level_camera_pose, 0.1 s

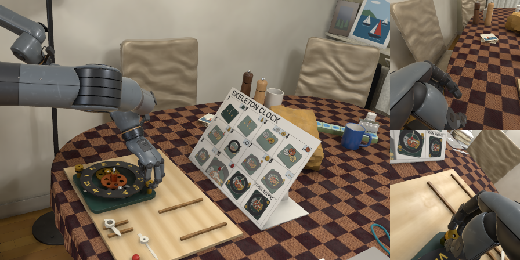R -59 670 990, 2 100 -1, 77 -2 -64, 14, tips 17 32 123, 25 62 124, 6 62 124, -13 40 60. L -366 561 1308, 45 84 -29, -40 -10 -91, 13, tips 16 -26 123, 25 -67 125, 6 -43 74, -13 -40 67. Base. Camera 736, 5 44 90, 99 -11 0
R485667498502600499577498436014t500500500i500500500m500500500r500500500 L409640577545584471460490409013t500500500i500500500m500500500r500500500 B500500500

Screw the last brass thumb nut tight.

R486667497502600499538498407000t504530486i499484494m500484492r500500498 L409640577545584471460490409014i499500500
